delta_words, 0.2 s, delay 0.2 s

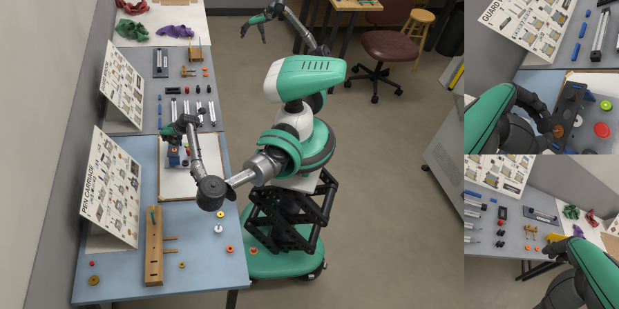R 167 957 1682, 0 100 -1, -92 0 38, 96, tips 15 -12 123, 21 106 124, 4 106 125, -13 107 122, -28 104 102. L -178 1152 1128, 0 100 1, 80 1 -60, 17, tips 14 -30 124, 24 -62 126, 6 -62 126, -10 -43 56, -22 -42 51. Base. Camera 1286, 5 73 68, 100 -6 0

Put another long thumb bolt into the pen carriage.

R right 0 L down 30 close 15t501484495i499509498m500509496r500500500l500500500 B500500500
